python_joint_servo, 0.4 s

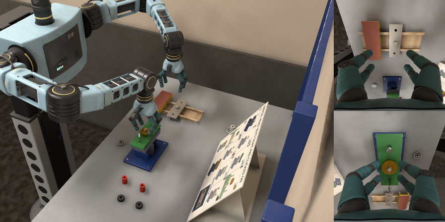R joints 91 16 -100 90 -89 80 74, 452 -3 144, 0 0 -100, -100 0 0, 37, tips 19 -26 131, 19 27 131, -19 26 131, -19 -26 131. L joints 100 67 -110 113 -91 79 45, 433 288 151, 0 0 -100, 100 -1 0, 70, tips 19 43 131, 19 -43 131, -19 -43 131, -19 43 131. Torso joints 776. Base. Camera 942 -877 1035, -32 71 -63, 90 43 1
right.servo_j([1.592, 0.276, -1.753, 1.576, -1.552, 1.397, 1.300])
right.gripper.move(0.037)
right.move_thumb(0.019, -0.026, 0.131)
right.move_index(0.019, 0.027, 0.131)
right.move_middle(-0.019, 0.026, 0.131)
right.move_ring(-0.019, -0.026, 0.131)
left.servo_j([1.751, 1.178, -1.919, 1.980, -1.584, 1.374, 0.787])
left.gripper.move(0.070)
left.move_thumb(0.019, 0.043, 0.131)
left.move_index(0.019, -0.043, 0.131)
left.move_middle(-0.019, -0.043, 0.131)
left.move_ring(-0.019, 0.043, 0.131)
torso.move(0.776)
base.move(0.000, 0.000, 0.000)

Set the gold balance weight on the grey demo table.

right.servo_j([1.564, 0.270, -1.774, 1.567, -1.583, 1.365, 1.303])
right.move_index(0.019, 0.026, 0.131)
left.move_index(0.019, -0.044, 0.131)
